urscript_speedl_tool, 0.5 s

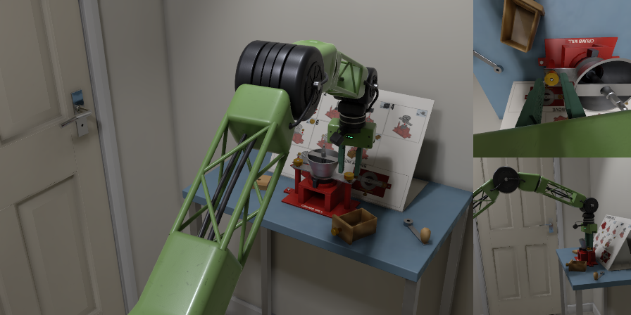R 266 722 1321, 0 100 0, -93 0 38, 29. Base. Camera 832, -1 45 89, 100 3 0

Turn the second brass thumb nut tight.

speedl(in_tool([0.000, -0.001, 0.005, 0.00, 0.00, -1.46]), a=5)
rq_move(183)
set_base([0.000, 0.000, 0.000])
